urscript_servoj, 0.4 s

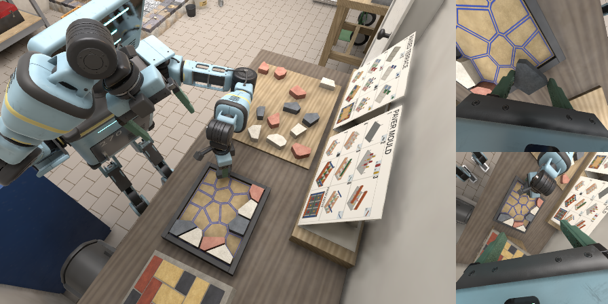R joints 157 8 -77 61 -62 102 -89, 471 11 495, 19 31 -93, 39 85 36, 110. L joints 107 40 -74 110 -93 102 -53, 471 173 99, 0 0 -100, -85 53 0, 66. Torso joints 412. Base. Camera 832 -164 927, -39 40 -83, 73 68 -1
servoj([2.7429, 0.1445, -1.3431, 1.0584, -1.0790, 1.7795, -1.5606]) # right
rq_move(0) # right
servoj([1.8665, 0.6959, -1.2994, 1.9175, -1.6304, 1.7727, -0.9296]) # left
rq_move(101) # left
set_torso([0.412])
set_base([0.000, 0.000, 0.0000])

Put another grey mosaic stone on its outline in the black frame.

servoj([2.7403, 0.1464, -1.3434, 1.0620, -1.0788, 1.7773, -1.5593]) # right
servoj([1.8676, 0.6415, -1.3064, 1.8743, -1.6456, 1.7652, -0.9459]) # left
rq_move(124) # left
set_base([0.000, 0.000, 0.0003])
